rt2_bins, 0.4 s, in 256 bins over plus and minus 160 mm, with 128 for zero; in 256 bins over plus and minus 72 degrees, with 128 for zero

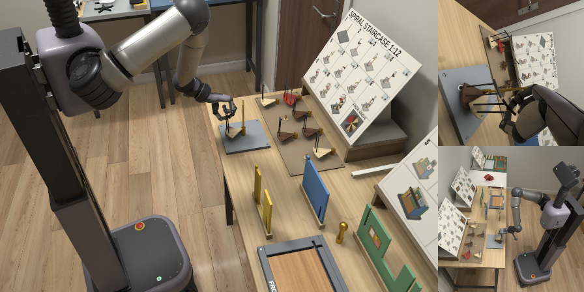R 446 -94 109, 12 -46 -88, 98 -8 17, 0, tips 15 30 90, 17 43 91, 5 37 53, -8 36 46. Base. Camera 39 -964 856, 29 69 -67, 90 -43 -5

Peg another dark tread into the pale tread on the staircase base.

0 128 128 128 128 128 128 214 128 121 129 127 138 128 128 128 131 128 127 132 128 128 128
